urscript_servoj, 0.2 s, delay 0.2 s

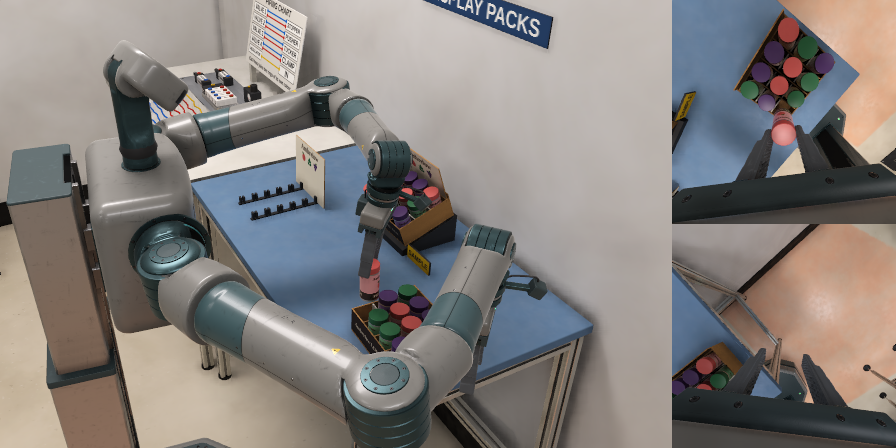R joints 98 66 -90 111 -85 95 -96, 538 -405 175, 0 0 -100, -63 -77 0, 66. L joints 98 7 -89 101 -75 95 -124, 479 -62 189, -11 9 -99, -62 -78 0, 41. Torso joints 682. Base. Camera 24 -1156 1025, 28 80 -53, 94 -33 0
servoj([1.7017, 1.1503, -1.5763, 1.9361, -1.4857, 1.6544, -1.6670]) # right
rq_move(123) # right
servoj([1.7114, 0.1135, -1.5485, 1.7553, -1.3108, 1.6629, -2.1641]) # left
rq_move(173) # left
set_torso([0.682])
set_base([0.000, 0.000, 0.0000])

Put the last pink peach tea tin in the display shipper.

servoj([1.7022, 1.1490, -1.5759, 1.9364, -1.4852, 1.6551, -1.6658]) # right
servoj([1.6916, 0.1127, -1.5625, 1.7624, -1.3317, 1.6515, -2.1684]) # left
rq_move(189) # left
set_base([0.000, 0.000, -0.0002])
